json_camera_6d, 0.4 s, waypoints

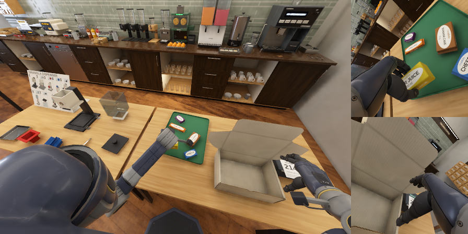R 429 217 455, 11 43 90, 29 -88 38, 96, tips 15 -12 123, 21 106 124, 4 106 125, -13 107 122, -28 104 102. L -40 150 692, -17 68 71, -11 71 -70, 43, tips 16 -16 125, 21 -73 126, 4 -73 125, -13 -73 122, -28 -69 109. Base. Camera 680, 0 -70 -71
{"right": {"position": [0.429, 0.217, 0.455], "rotation": [-0.951, -0.222, 0.217, 0.292, -0.876, 0.383], "gripper": 0.096, "thumb": [0.015, -0.012, 0.123], "index": [0.021, 0.106, 0.124], "middle": [0.004, 0.106, 0.125], "ring": [-0.013, 0.107, 0.122], "little": [-0.028, 0.104, 0.102]}, "left": {"position": [-0.040, 0.150, 0.692], "rotation": [0.978, 0.203, 0.045, -0.115, 0.707, -0.698], "gripper": 0.043, "thumb": [0.016, -0.016, 0.125], "index": [0.021, -0.073, 0.126], "middle": [0.004, -0.073, 0.125], "ring": [-0.013, -0.073, 0.122], "little": [-0.028, -0.069, 0.109]}, "base": [0.000, 0.000, 0.000]}

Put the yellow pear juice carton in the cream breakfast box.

{"right": {"position": [0.429, 0.217, 0.455], "rotation": [-0.951, -0.222, 0.217, 0.292, -0.876, 0.383], "gripper": 0.096, "thumb": [0.015, -0.012, 0.123], "index": [0.021, 0.106, 0.124], "middle": [0.004, 0.106, 0.125], "ring": [-0.013, 0.107, 0.122], "little": [-0.028, 0.104, 0.102]}, "left": {"position": [-0.040, 0.143, 0.685], "rotation": [0.978, 0.202, 0.044, -0.114, 0.706, -0.699], "gripper": 0.028, "thumb": [0.015, -0.030, 0.123], "index": [0.020, -0.065, 0.125], "middle": [0.004, -0.067, 0.125], "ring": [-0.013, -0.071, 0.122], "little": [-0.028, -0.069, 0.109]}, "base": [0.000, 0.000, 0.000]}
